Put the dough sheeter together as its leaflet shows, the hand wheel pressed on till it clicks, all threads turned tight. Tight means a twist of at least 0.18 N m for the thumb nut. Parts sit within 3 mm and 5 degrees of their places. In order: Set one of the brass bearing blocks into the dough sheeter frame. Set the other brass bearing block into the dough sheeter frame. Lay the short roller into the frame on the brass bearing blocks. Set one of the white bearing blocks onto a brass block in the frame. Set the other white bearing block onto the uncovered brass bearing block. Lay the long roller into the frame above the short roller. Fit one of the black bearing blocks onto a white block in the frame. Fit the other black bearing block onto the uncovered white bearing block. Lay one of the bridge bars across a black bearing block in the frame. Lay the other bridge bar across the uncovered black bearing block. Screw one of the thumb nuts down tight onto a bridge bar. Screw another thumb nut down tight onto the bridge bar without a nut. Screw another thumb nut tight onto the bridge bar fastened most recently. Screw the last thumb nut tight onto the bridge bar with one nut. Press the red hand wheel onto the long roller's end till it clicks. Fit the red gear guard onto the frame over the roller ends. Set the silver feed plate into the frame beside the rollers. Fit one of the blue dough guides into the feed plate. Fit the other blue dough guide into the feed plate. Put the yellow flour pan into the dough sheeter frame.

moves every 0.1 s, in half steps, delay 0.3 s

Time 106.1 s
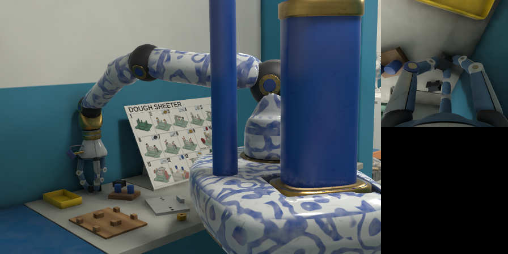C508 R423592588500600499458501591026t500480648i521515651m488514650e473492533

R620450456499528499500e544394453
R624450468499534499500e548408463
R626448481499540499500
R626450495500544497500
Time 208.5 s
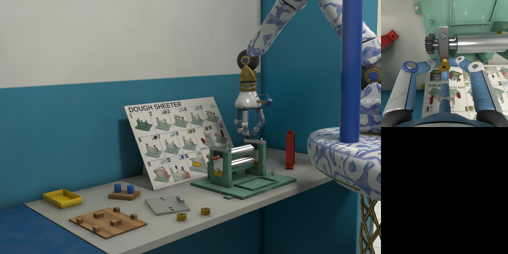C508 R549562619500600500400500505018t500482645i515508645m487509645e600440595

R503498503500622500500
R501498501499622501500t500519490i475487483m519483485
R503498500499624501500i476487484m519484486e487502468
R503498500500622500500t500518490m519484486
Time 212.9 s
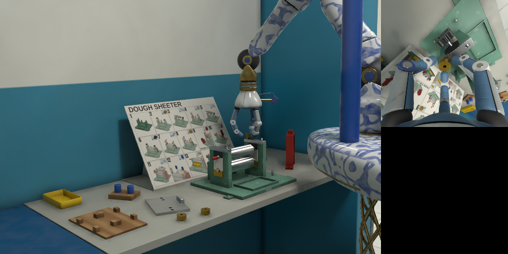C508 R549562619499600500471500404034t500474647i522513646m478512647e605441605

R501500499500378500500
R500500500500386500500
R500500500500426500500
R500498500500470500500
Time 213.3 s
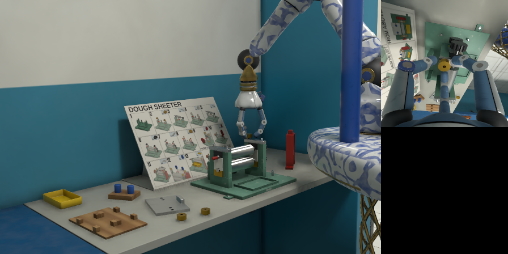C508 R550562619500600500555500417034t500474647i522513646m478512647e607442611

hold
hold
R501500501500504500500t500503500i498499500m502499500
R500500500500506500500t500505500i497498500m504498500
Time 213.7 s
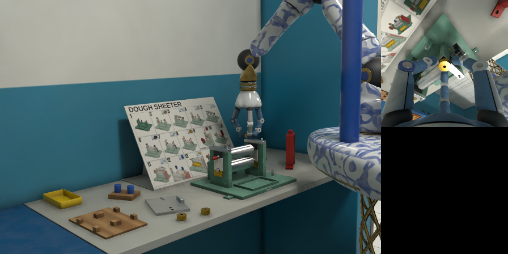C508 R550562619500600500586500449034t500474647i522513646m478512647e609443613

R500500500500506500500t500505500i496498500
R500500500500514500500t500505500i496498500m504497500
R500500500500552500500i496498500m503498500
R500500500500594500500t500507497i493495496m508495496
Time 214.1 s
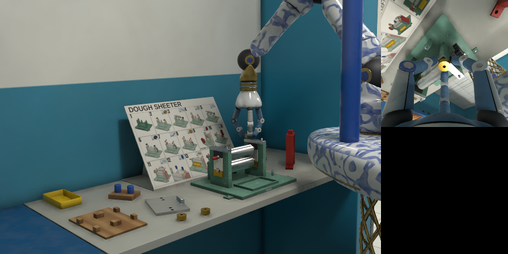C508 R550562619500600500584500446028t500479647i519511646m481511647e608443613

R500500500499618501500t500514493i484490491m517490490
R500498500499622501500t500515492i481490489m518489489
R499498501500622500500m517489489e486492463
R499498501500622500500t500516492i480490488m518487488
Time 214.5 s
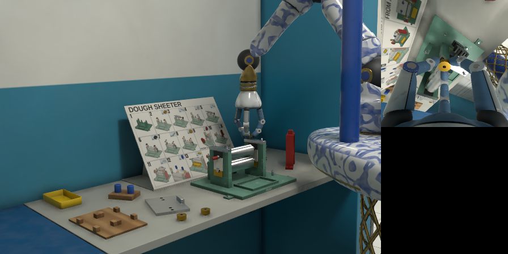C508 R550562619500600500552500415021t500481646i517509646m485509646e607442609

R499498501500622500500i480489487m519486487
R500498503499622501500t500516491
R500498503499622501500
R500498503499622501500
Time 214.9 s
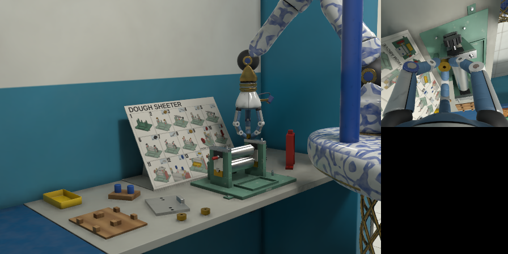C508 R549562619500600500458500409018t500482646i515509645m486509645e604441603

R500496503500622500500t500517491i479488486m519485486
R500496503500622500500t500518490i477487485m520484485
R500498503499622501500t500519490i476487484m521484484
R501498501499622501500
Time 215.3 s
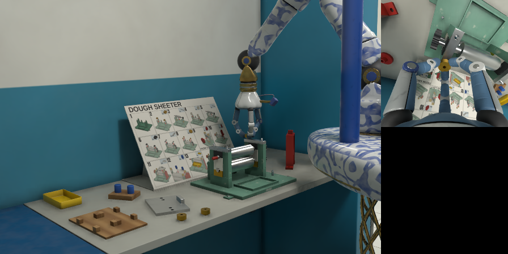C508 R549562619499600500407500464018t500483645i515509645m487509645e601440598

R501498501499622501500e487500470
R501498501500622500500
R501496501500622500500
R501498501500622500500m520484485
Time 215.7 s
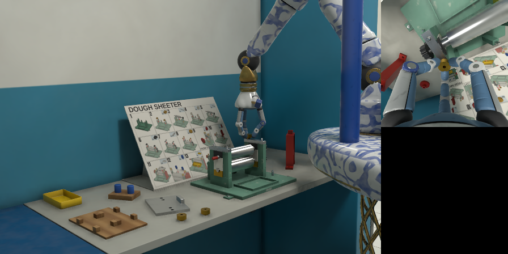C508 R550562619500600500419500558018t500482645i515509645m487509645e599440593

R501498501499622501500
R501498501499622501500
R503498500500622500500i478488485m520484485
R501498499500622500500
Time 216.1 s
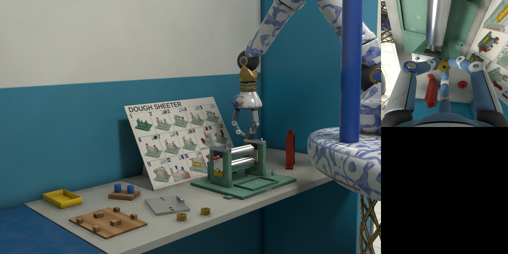C508 R550562619500600500481500598018t500482646i515509645m486509645e596441587

R501498499500622500500t500519490i479488486m519485486
R501498499500622500500e484508462
R501498499500622500500
R500498497500620500500
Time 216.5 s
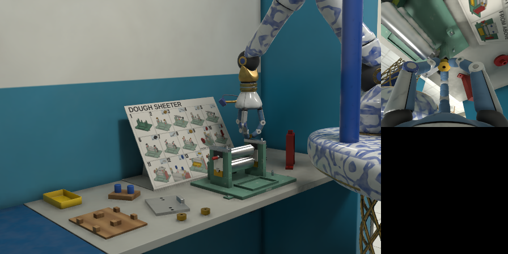C508 R550562619500600500572500570018t500482646i515509645m486508645e594442582

R499498499500620500500
R499498499500614500500
R500498500500574500500
R500498500
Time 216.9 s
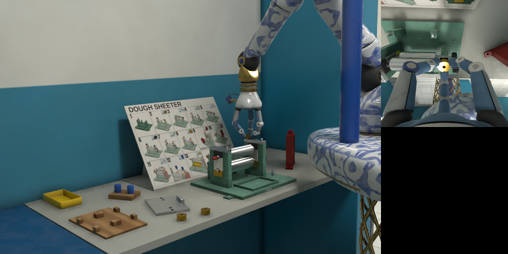C508 R550562619500600500599500490018t500482646i514509645m486508645e590444575

R500498500500504500500t500516492i483489489m516486489
Rt500513494i487491492m512489492
Rt500510495i490493494m509491494
R500498500500498500500t500503498i496498498m503497498
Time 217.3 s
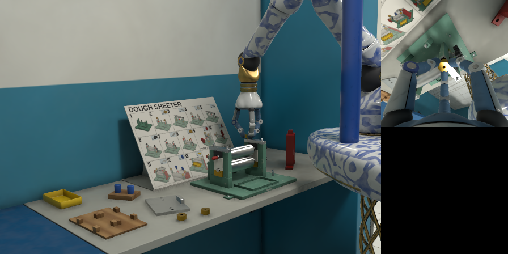C508 R550562619500600500591500458018t500482646i515509645m486508645e589445572

R500498500500488500500t500499500i500501500m501500500
R500498500501448499500t500499500i500501500m499500500
R500498500501406499500t500499500i501500500m499501500
R501498501500382500500t500498500i502500500m498501500
R501498501500378500500t500497499i503500499m497502499
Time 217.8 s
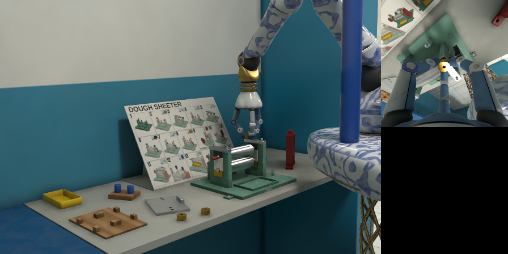C508 R550562619500600500593500464022t500480646i516510645m484509646e589445573

R501500501500378500500t500497500
R501500501500378500500i502501500m498502500
R500500503500378500500t500498501i502501501m497502501
R500498503500378500500i503501502
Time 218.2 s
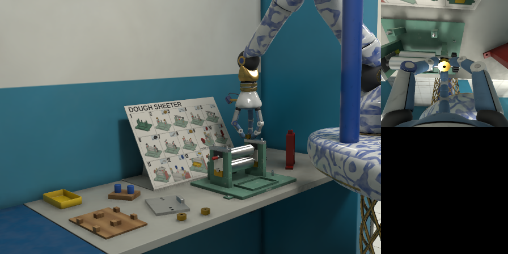C508 R550562619500600500584500554028t500477646i518511645m482510645e593442580

R499498501500378500500e510496521
R499500501500380500500t500499500i502501501m498501501
R500500500501380499500m499501501
R501500501501378499500
